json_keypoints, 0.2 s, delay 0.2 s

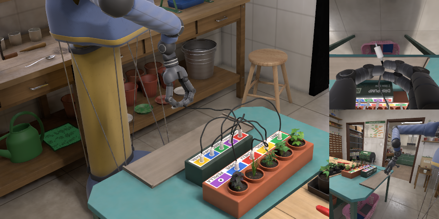R 548 -267 898, 31 -12 -94, 36 93 0, 0, tips 0 -11 159, 15 7 161, -15 7 161. Base. Camera 1500 -1843 1878, -49 73 -47, 85 52 -7
{"arm": {"points": [510.2, -252.8, 1011.3, 544.2, -276.4, 898.2, 551.5, -257.7, 898.3], "thumb": [0.0, -10.7, 159.2], "index": [15.2, 6.8, 160.8], "middle": [-15.2, 6.9, 160.7]}, "base": [0.0, 0.0, 0.000]}

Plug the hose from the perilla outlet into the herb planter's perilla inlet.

{"arm": {"points": [488.1, -279.2, 942.1, 527.2, -302.4, 830.6, 533.4, -283.4, 830.6], "thumb": [0.0, -5.3, 156.0], "index": [15.2, 2.5, 158.5], "middle": [-15.2, 2.6, 158.0]}, "base": [-0.1, -0.1, 0.000]}
